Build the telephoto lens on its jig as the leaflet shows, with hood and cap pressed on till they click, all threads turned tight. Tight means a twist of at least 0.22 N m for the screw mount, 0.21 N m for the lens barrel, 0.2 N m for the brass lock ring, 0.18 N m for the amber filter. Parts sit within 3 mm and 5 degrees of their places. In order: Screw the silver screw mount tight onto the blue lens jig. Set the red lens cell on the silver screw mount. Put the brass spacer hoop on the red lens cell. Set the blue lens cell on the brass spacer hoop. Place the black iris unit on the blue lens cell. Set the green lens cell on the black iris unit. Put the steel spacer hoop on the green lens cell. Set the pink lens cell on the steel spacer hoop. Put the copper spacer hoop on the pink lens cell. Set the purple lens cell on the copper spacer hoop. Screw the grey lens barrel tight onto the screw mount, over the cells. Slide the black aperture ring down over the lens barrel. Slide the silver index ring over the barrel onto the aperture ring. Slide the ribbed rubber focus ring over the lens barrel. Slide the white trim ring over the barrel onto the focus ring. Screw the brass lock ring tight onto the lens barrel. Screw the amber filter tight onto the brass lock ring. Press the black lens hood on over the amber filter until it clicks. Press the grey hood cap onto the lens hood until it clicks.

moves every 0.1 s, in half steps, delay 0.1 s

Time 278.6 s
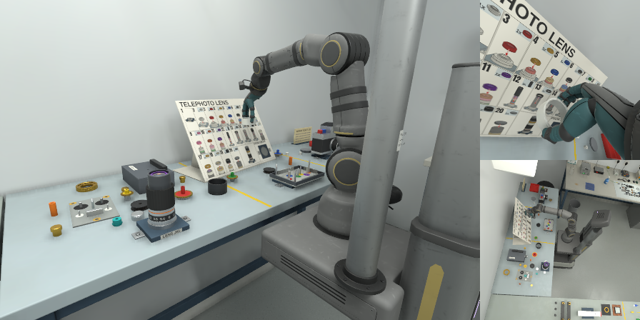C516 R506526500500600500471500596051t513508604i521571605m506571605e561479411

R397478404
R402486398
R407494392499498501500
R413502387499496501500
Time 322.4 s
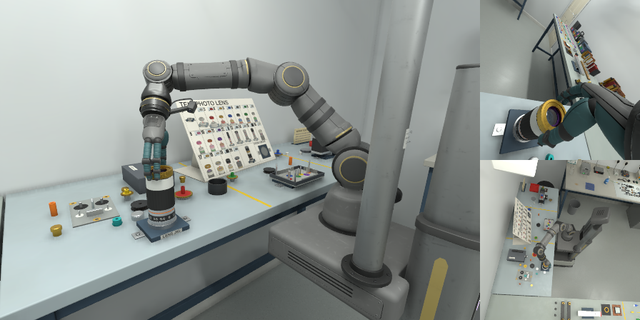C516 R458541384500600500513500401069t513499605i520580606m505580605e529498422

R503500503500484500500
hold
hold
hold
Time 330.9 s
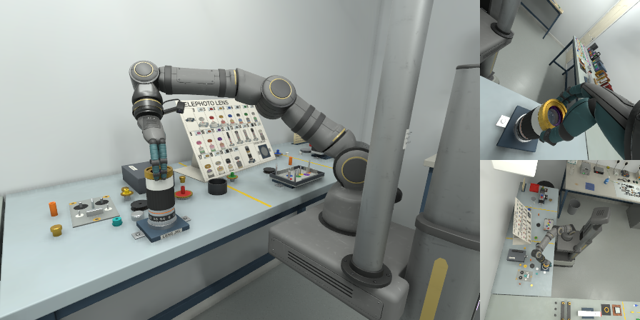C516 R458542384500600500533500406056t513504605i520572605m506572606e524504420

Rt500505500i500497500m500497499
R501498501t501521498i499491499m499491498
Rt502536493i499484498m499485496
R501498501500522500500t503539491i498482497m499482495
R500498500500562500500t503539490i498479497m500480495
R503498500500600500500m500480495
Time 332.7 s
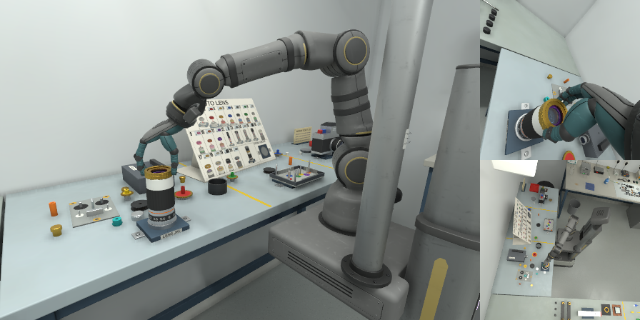C516 R458542384502600499401502517051t511508605i521571605m505571605e558480406

R500498500501632501500e417534462
R501498499503630500500
R501498499503616500500
R503498500503596500500
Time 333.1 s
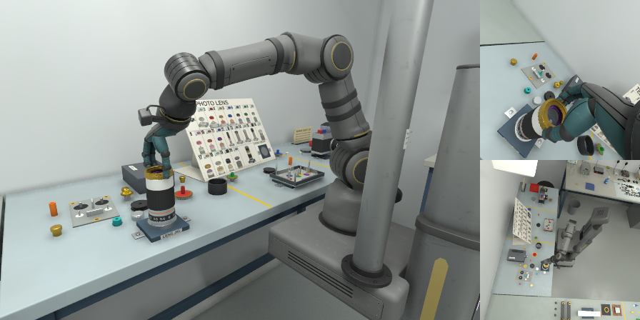C516 R458542384500600499438501579051t511507605i521570605m505571605e547484401

R503498500501584499500
R506498500501574499500t509538490i496479496m499478494
R506498500501552499500
R507498502501530499500t514538490
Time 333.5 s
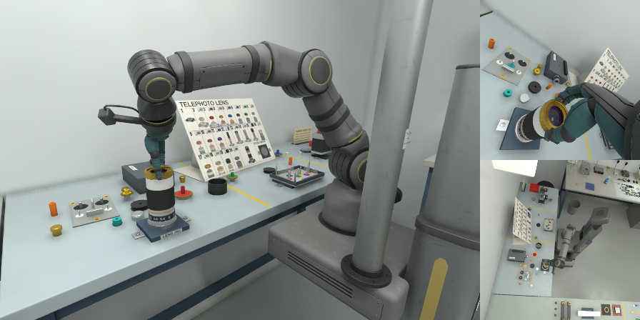C516 R458542384499600500484500599050t506508604i523569605m507572605e535492395

hold
Rt518538490i494479496m497477494
Rt519538490
hold
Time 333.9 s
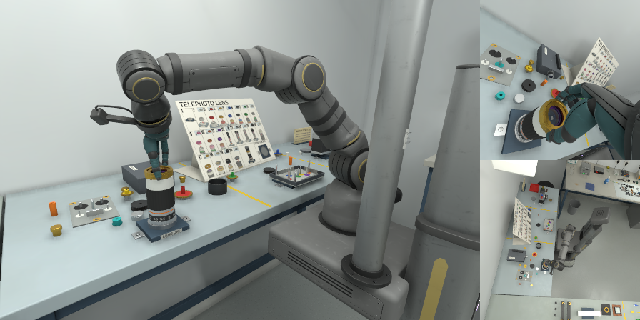C516 R458542384499600500496500600050t505508604i524569605m507571605e533494394

Rt511520498i496489499m499489498
Rt498500500i502499500m501501500
R499498499t497500500i502500500m501502500
Rt498499500i502501500m501503500
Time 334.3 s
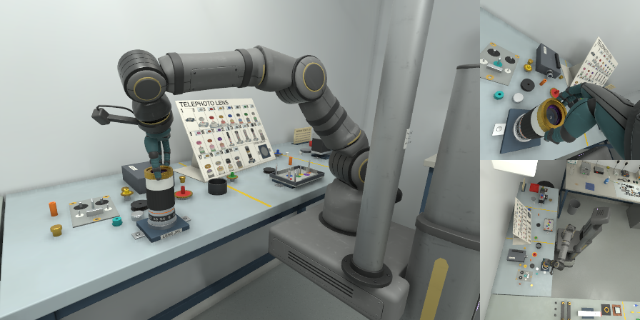C516 R459542384500600500496500600051t507507604i522571605m506571605e533494394

Rt500499500i501501500m500502500
Rt500498499i500501500m500503500
Rt503492500i499507500m500508500
Rt505489500i498513500m499513500
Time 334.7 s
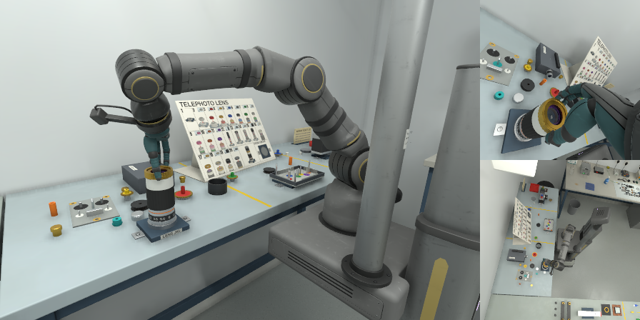C516 R458542384500600500497500600056t505505604i524573605m507575605e532495393

Rt506492501i497511500m499509500
Rt505497500i497503499m499503499
R501486504i498497500m499497500
R503462506t502501500i499497500
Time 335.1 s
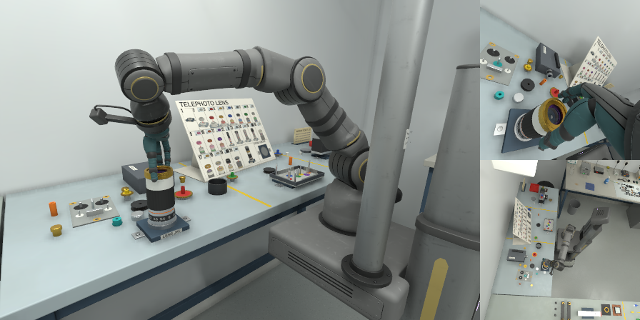C516 R458542384500600500497500600075t511496604i521583606m506585605e532495393

R509446524500504500500
R521446556500510500500m500499500
R534458591500514500500
R545472618500518500500
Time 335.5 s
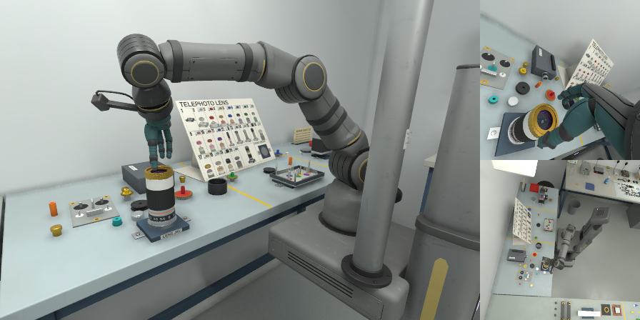C516 R460535387500600500499500600073t512497604i520582606m505582606e534493395

R550484630499520499500
R556492636499522499500
R557496634500522500500
R559500636500522500500
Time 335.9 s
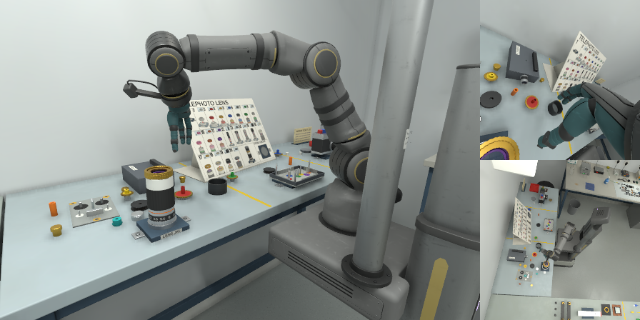C516 R467531407500600500510500599073t512497604i520582606m505582605e543486402

R560502635500522500500
R562504633500522500500
R563504632500522500500
R566504629500522500500
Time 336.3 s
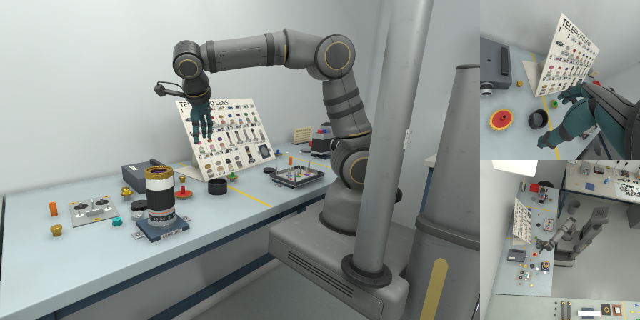C516 R478532432500600500524500597073t512497604i520582606m505582605e554481408

R569506629500522500500
R570506628501522499500
R573506628501522499500
R576504625500522500500
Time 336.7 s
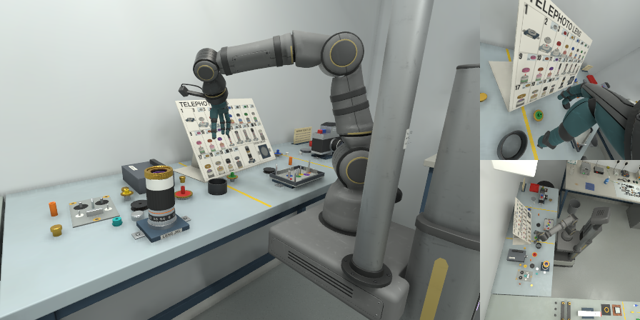C516 R489533453500600500536500593073t512497604i520582606m505582605e559480411

R579504623500520500500
R583502619500520500500
R586502616501520499500
R594500612503522500500
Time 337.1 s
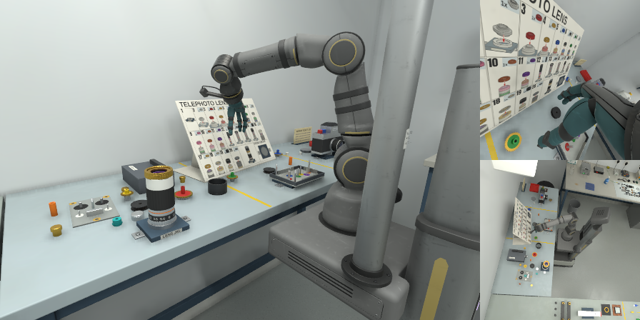C516 R503534473500600499547501588073t512497604i520582606m505582605e562479413

R598498608503522500500
R604496603501522501500
R609496596500520500500
R615494588500520500500
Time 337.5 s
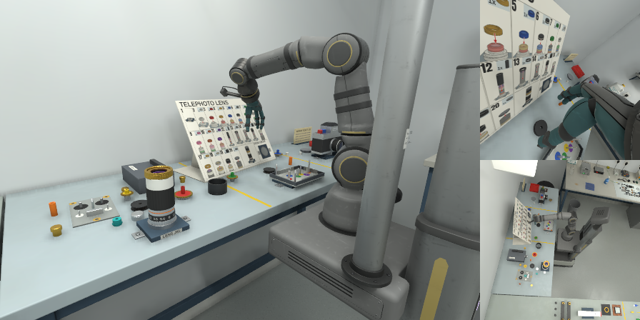C516 R517533489500600500557500582073t512497604i520582606m505582605e563479415

R619494581500518500500
R624492574500516500500
R628492567501516499500
R632492562501514499500
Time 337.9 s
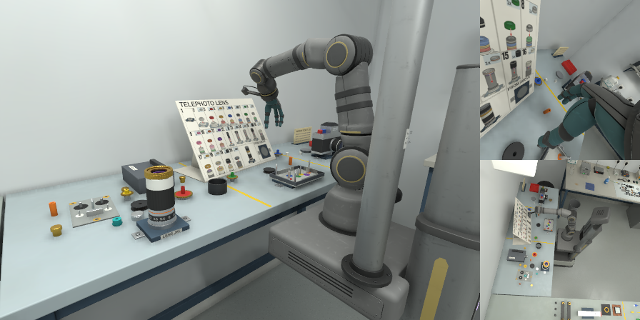C516 R536533503500600499565501576073t512497604i520582606m505582605e566479417

R635494553501512499500
R638496548500510500500
R638498542
R640500538500504500500
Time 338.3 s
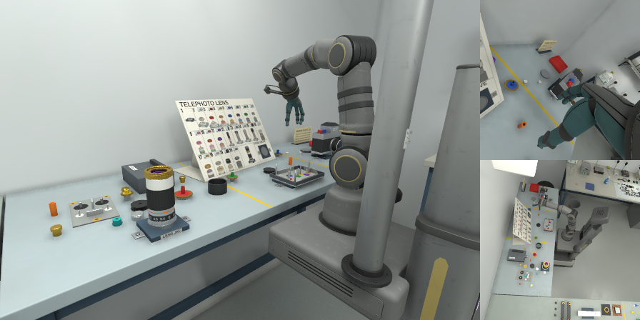C516 R561531513500600500571501570073t512497604i520582606m505582605e569479419

R640506535
R640510532501498499500
R639518531501494499500
R639524531501488499500
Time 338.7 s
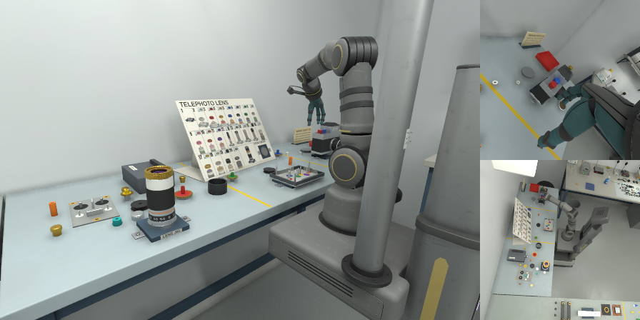C516 R582532519499600499572501570073t512497604i520582606m505582605e570479420

R637534532501484499500
R636540533501482499500
R630550533501480499500
R626560532501478499500
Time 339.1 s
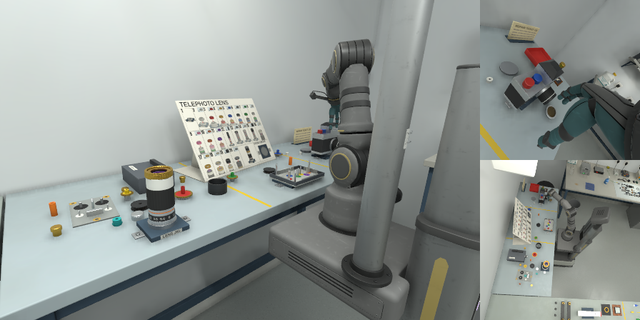C516 R605537524500600500566501575073t512497604i520582606m505582605e572481427

R617574531501476499500
R608588529501476499500
R587594524501480499500
R560598516500486500500
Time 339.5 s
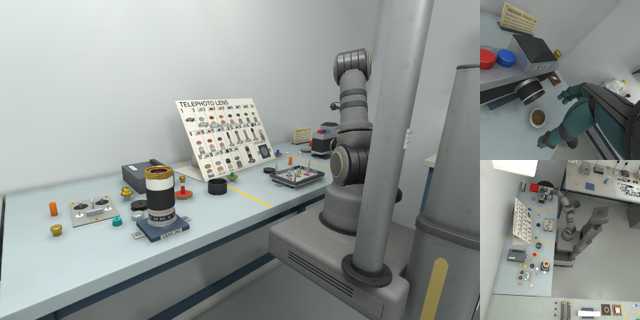C516 R627551529500600500554500584073t512497604i520582606m505582605e580487440

R533580510
R515550505500496500500
hold
hold
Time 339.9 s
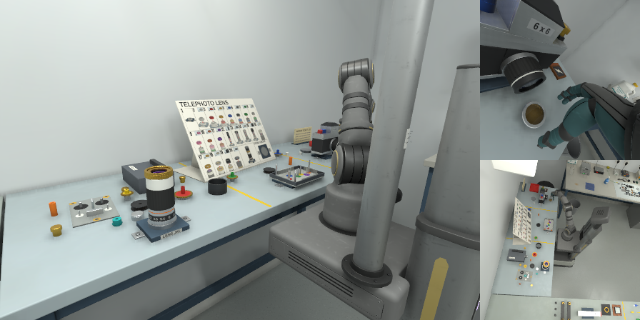C516 R633563531500600500550500586073t512497604i520582606m505582605e584490444

hold
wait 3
R496500501
hold
hold
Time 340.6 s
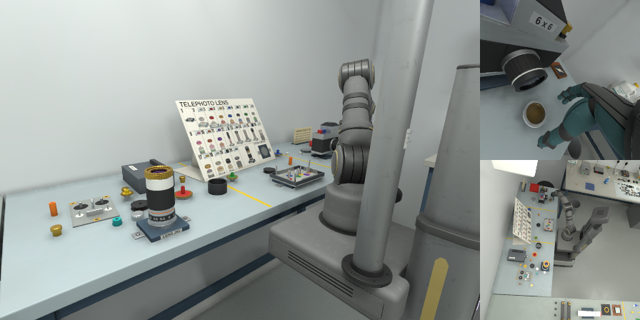C516 R633563531500600500550500587073t512497604i520582606m505582605e584490444

hold
hold
R483520510t501503501i500499500m500499500
R469540520t501514501i499494501m500493500
R469550520t501504501i500499500m500499500
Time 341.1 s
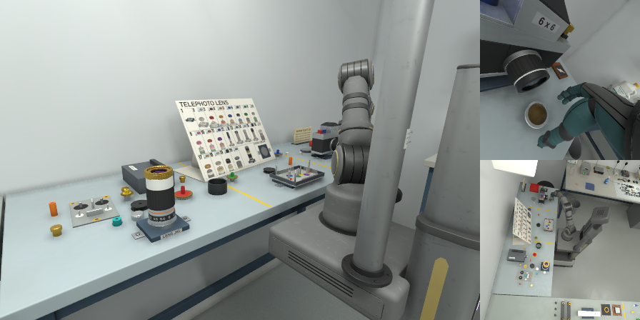C516 R631565532500600500550500587071t512498605i520581606m505581605e583490444

R483544510t501515501i499493501m500493500
R493532504t500494499i500501499m500502500
R497522500
hold
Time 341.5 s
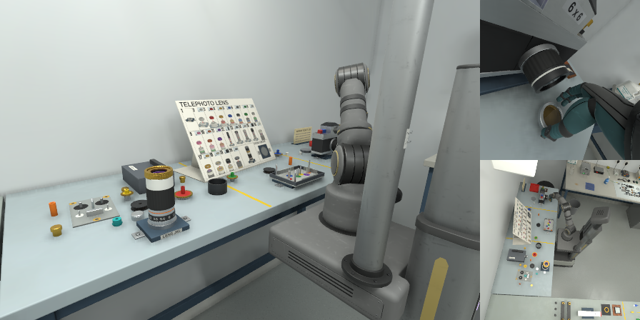C516 R628572534500600500550500587062t513503605i520578606m505578606e583493448

hold
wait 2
Rt500504500i500494500m500495500
hold
Rt500504500i500494500
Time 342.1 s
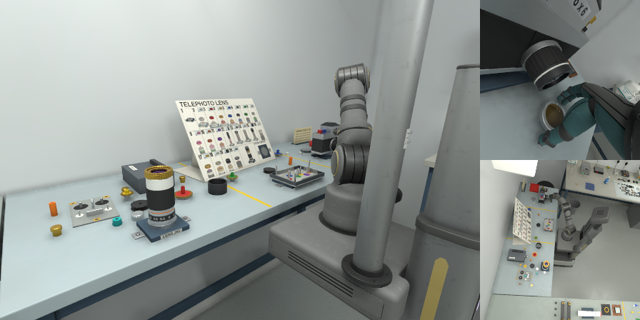C516 R628573534500600500550500587064t513501605i520576605m505578605e583493448

Rt500504500i500494500m500495500
Rt500504500i500494500m500495500
Rt500504500i500494500m500495500
Rt500504500i500495500m500495500
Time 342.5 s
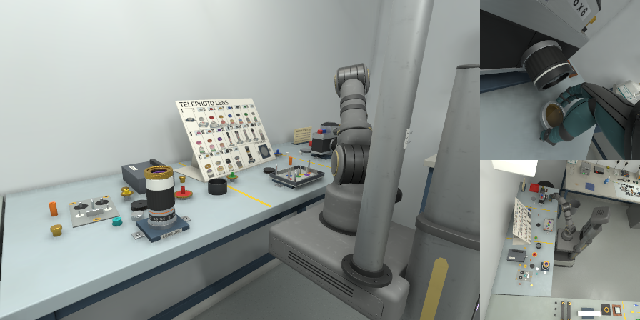C516 R628573534500600500550500587053t513505605i520569605m505572606e583493448

Rt500504500i500495500m500495500
Rt500499500i500501500m500495500
Rt499500500i500500501m500499500
Rt500511500i499495500m500496499
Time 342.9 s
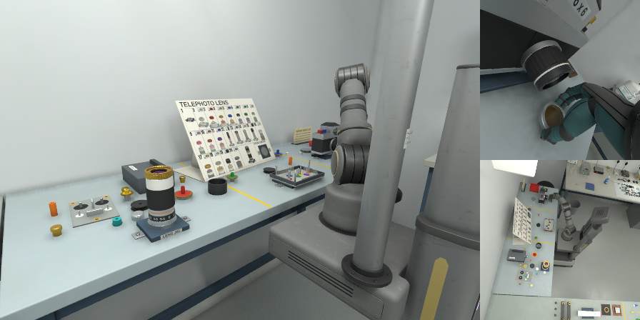C516 R628573534500600500550500587050t513505605i520568605m505567606e583493448

Rt501523497i499489498m500492497
Rt502530494i499486497m500487496
Rt502528495
R499488499t502529494i499485497m500486496
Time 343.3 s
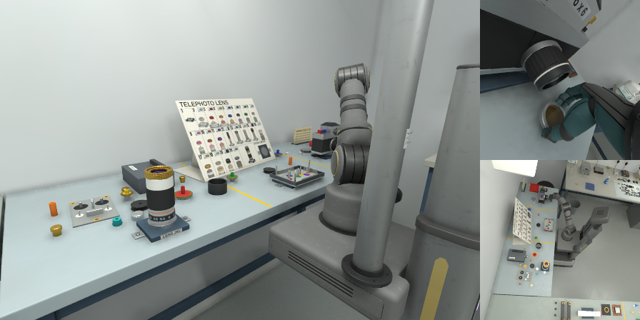C516 R628573534500600500550500587046t513508605i520566605m505567605e583493448

R499468496t502528494
R491452476500504500500
R478450447500508500500
R456454421500512500500
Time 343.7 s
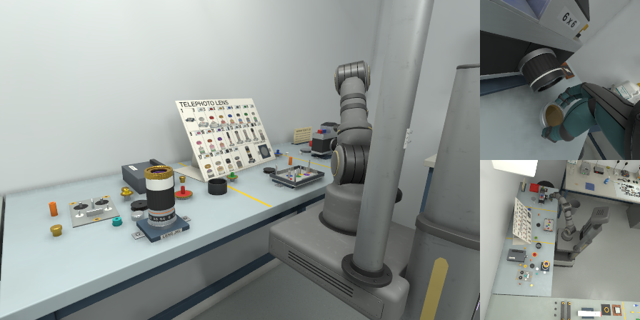C516 R628568532500600500551500586046t513508605i521566605m506567605e582491446

R428458412500512500500
R402462416500510500500
R383468431
R372472446499500501500
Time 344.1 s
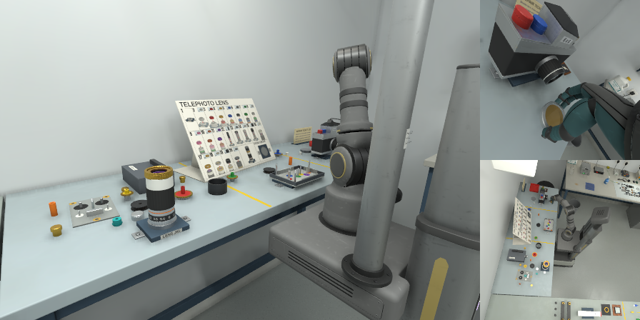C516 R616561518501600501556499583045t513508605i521566605m506567605e574482432

R366476462499496501500
R363476474499492501500
R359478482500488500500
R359478485500484500500
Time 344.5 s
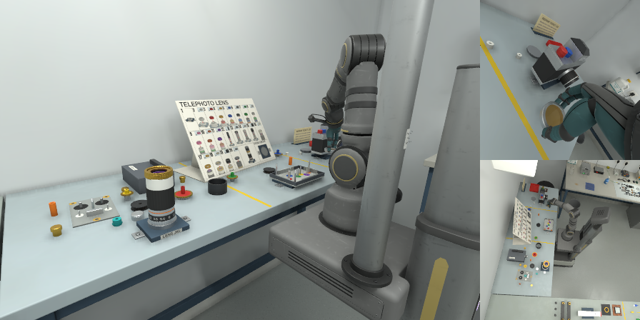C516 R591556511500600501553499585045t513508605i521566605m506567605e575478415

R359478485500482500500
R358478486499480501500
R358480486499478501500
R358480483499476501500
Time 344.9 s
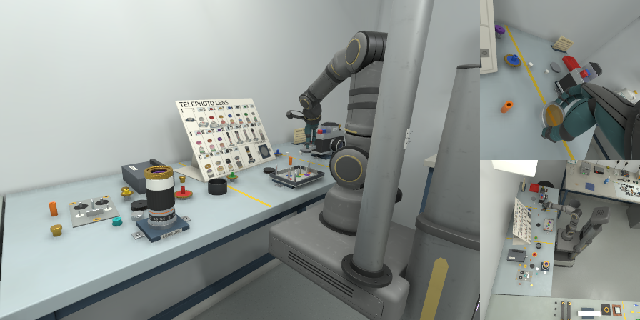C516 R570553509500600501545499589045t513508605i521566605m506567605e576478413

R359480482500476500500t503528494m499486497
R361480475500474500500
R361482472500472500500
R363482465499470501500
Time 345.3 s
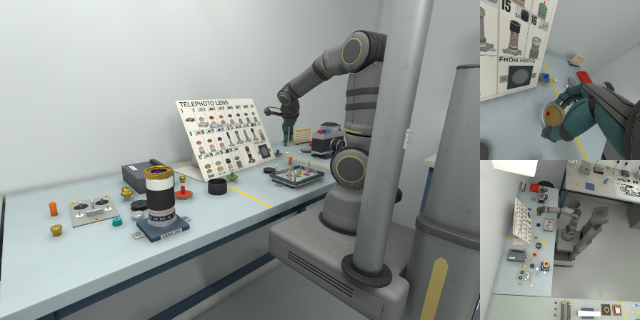C516 R547550506500600501532499595045t513508604i521566605m505567605e574478413

R365482461499468501500
R368480453499468501500
R370480446500466500500
R374480436500464500500
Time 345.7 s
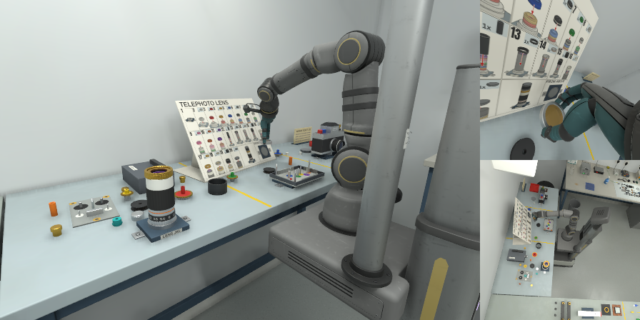C516 R521546498500600500512500599045t514508604i521566605m505567605e570478413

R379480429500462500500
R386480420500462500500
R392480411499460501500
R401482403499458501500
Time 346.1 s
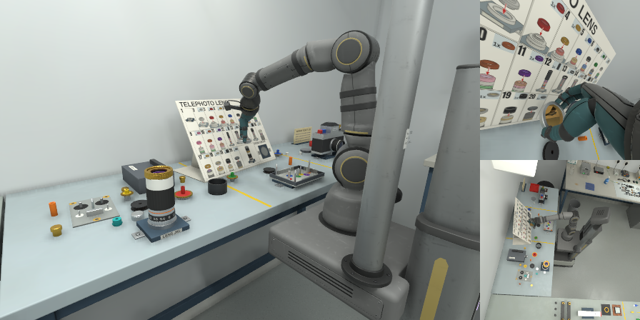C516 R504543487501600501493500600045t514508604i521566605m505566605e568478412

R409480397499456501500
R416482390500456500500
R422482384500456500500
R426484380499454501500
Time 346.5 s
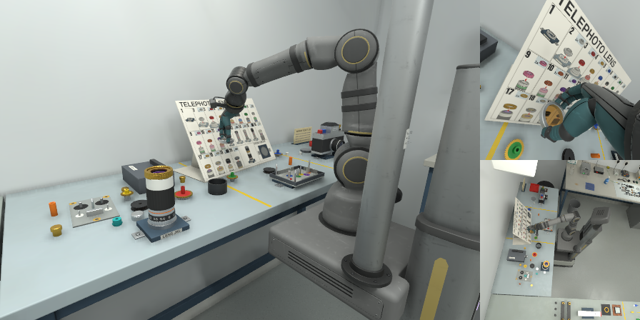C516 R488540469500600501468500595045t514508604i521566605m505566605e568478410

R432482378499454501500
R438482375499452501500
R442484371500452500500
R447486370500452500500
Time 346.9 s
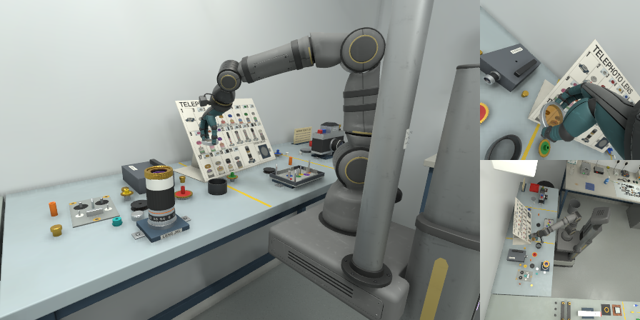C516 R477538448500600500444500583045t514508604i521566605m505566605e569478408

R451486369500452500500
R454486369499452501500
R457486366497452500500
R460486366497450500500
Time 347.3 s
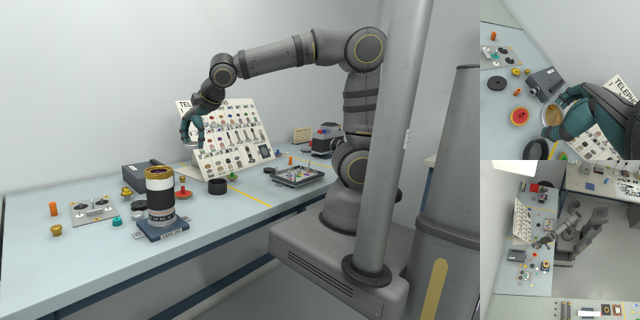C516 R468535423500600501421500562045t514508604i521566605m505566605e568478407

R463486367500450500500
R465488367500452500500
R470490368500452500500
R473494376499454501500
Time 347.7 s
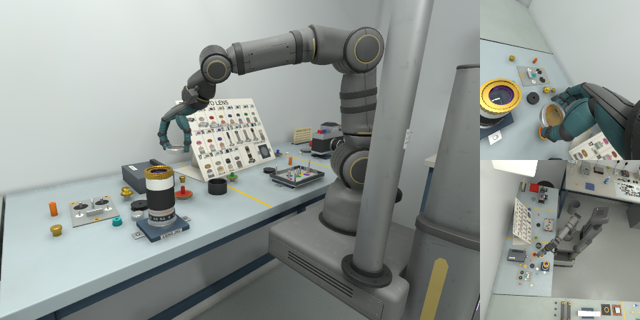C516 R461533400500600501407500537045t514508604i521566605m505566605e564478405

R479498387499458501500
R484500414497468500500
R491500451
hold
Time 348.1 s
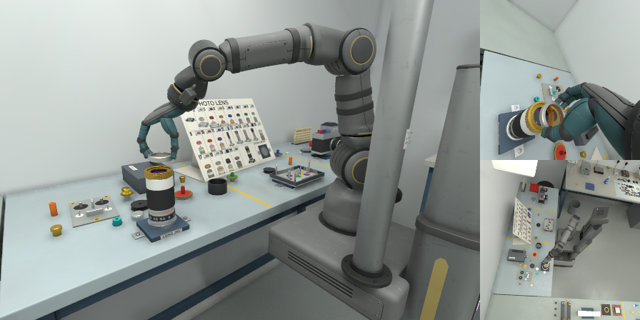C516 R459533385500600501402500519045t514508604i521566605m505566605e561479404

R500498497
R501498501t501528494
hold
hold
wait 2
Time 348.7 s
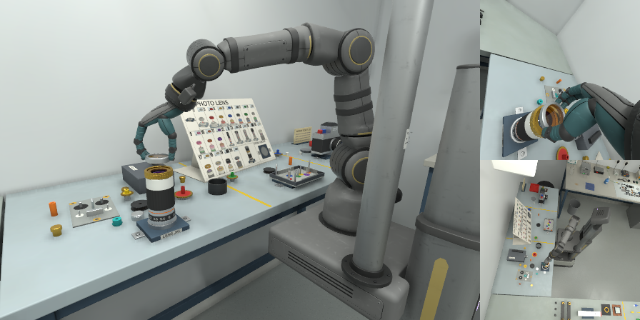C516 R458533384500600500402500517045t513508604i521566605m505567605e560479404

R503500506
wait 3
R501498501
hold
hold
R499506501503500500500
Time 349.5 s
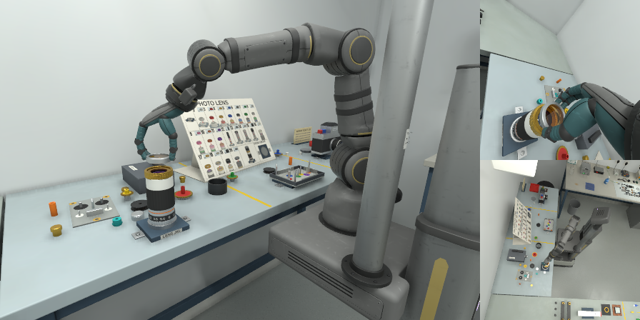C516 R459533384500600500402500517045t513508604i521566605m505567605e560479404

R496516501504500499500
R496522501504500499500
R499524501
R500518503
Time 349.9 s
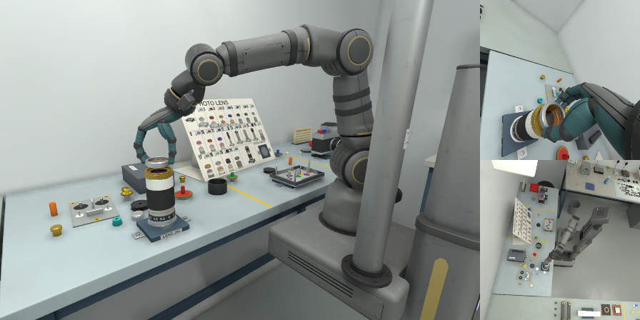C516 R458536384501600502402500517045t513508604i521566605m505567605e559479404

R501512501
R500506503
hold
R503500503
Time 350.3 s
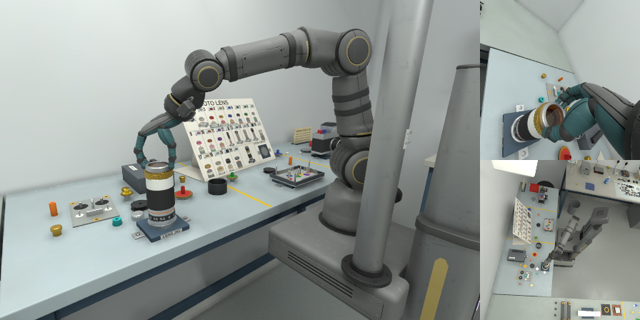C516 R458538384501600502402500517045t513509604i521566605m505567605e558480404

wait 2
R503500503500538500500
R501500504500576500500
R501500504500608500500
R501500504500620500500e431530457
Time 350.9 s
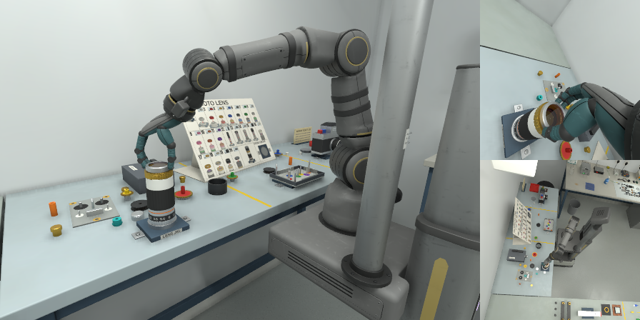C516 R458538384502600502406501533045t513509604i521566605m505567605e557480403

R501500504501622501500
R501500504503622500500
R504500504503622500500
R504500504500616500500
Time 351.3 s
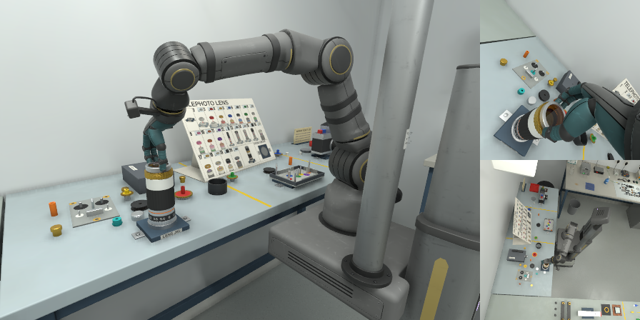C516 R458538384502600500447501585045t513509604i521566605m505567605e545486396

R506500503500584500500
R504500502500546500500
hold
hold
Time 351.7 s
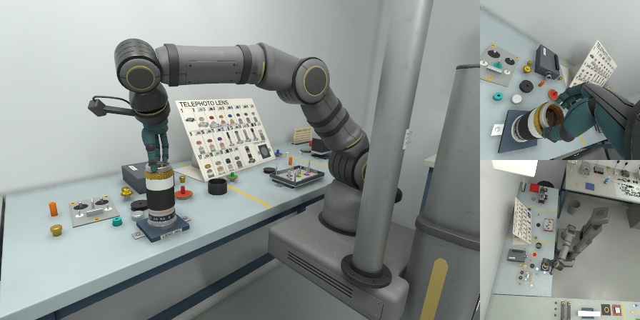C516 R458538385502600500497501600045t513509604i521566605m505567605e533495390

hold
hold
R503500503500498500500t501515498i498492499m500493498
R503500503500494500500t499500500i500499500m500499500
R501500501500490500500t500499500i500501500m500501500
